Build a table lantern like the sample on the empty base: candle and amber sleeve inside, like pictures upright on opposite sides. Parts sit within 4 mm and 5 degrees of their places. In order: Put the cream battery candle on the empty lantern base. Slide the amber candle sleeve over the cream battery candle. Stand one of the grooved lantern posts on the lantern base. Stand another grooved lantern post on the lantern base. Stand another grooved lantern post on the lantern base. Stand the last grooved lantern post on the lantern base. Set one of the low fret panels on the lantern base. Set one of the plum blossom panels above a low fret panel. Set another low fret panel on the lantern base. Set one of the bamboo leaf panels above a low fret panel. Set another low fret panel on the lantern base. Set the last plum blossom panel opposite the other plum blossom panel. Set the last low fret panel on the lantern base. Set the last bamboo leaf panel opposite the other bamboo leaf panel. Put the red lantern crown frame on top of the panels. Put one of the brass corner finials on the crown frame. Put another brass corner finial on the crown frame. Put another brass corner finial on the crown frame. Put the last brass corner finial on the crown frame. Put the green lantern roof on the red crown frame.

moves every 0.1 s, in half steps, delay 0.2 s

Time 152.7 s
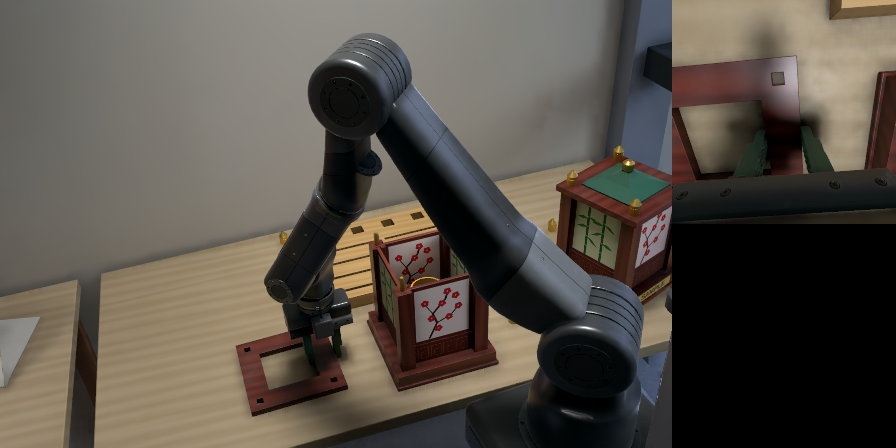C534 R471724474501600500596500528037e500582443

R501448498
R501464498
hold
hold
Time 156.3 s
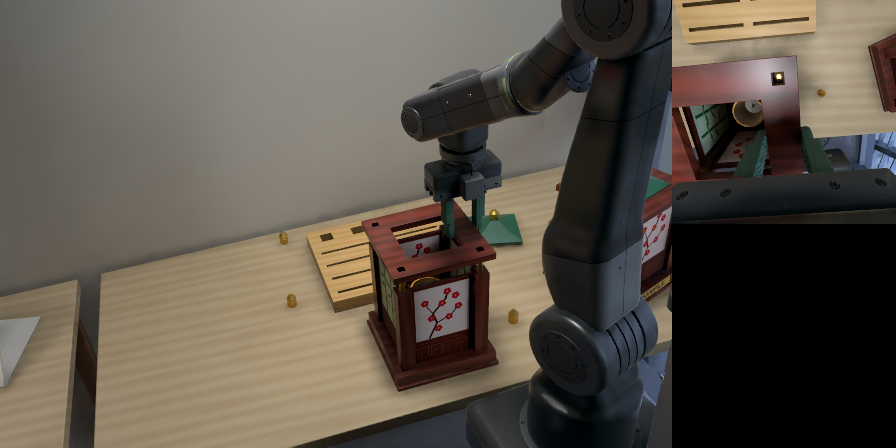C534 R535668483500600500597500526037e565554415

R502508501
R502512501
R500514500
R500518500
R501524498
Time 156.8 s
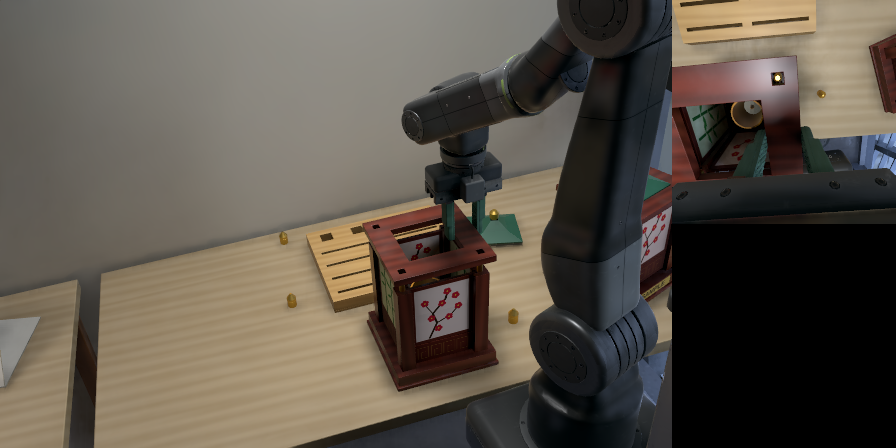C534 R535670484500600500597500526037e563554417

R500524500
R500518500
R501510498
hold
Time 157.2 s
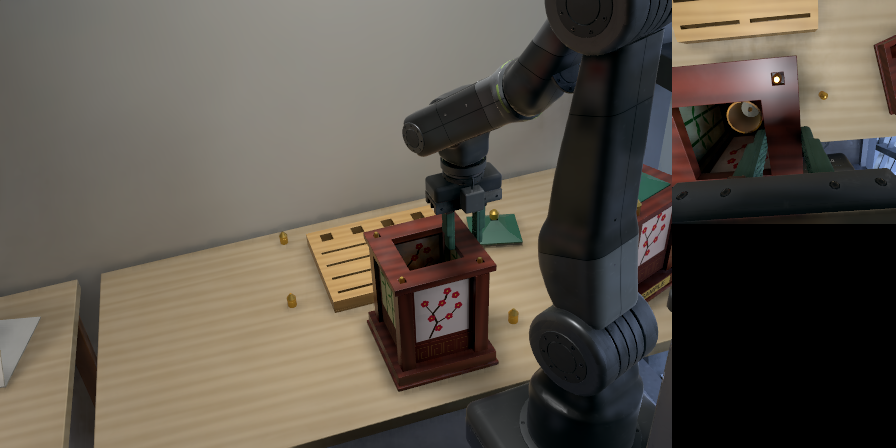C534 R535675484500600500597499526037e561555420

hold
hold
R500502500500502500514
hold
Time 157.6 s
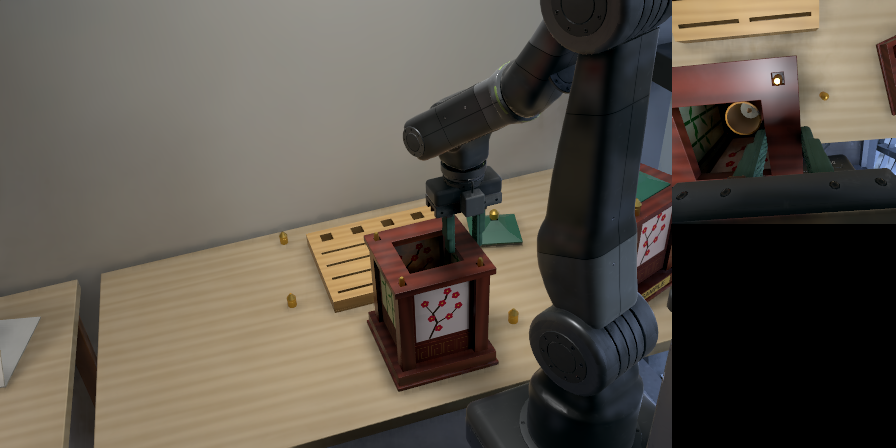C534 R535675484500600500597500526037e561555420

R500502500500500500500
hold
hold
hold
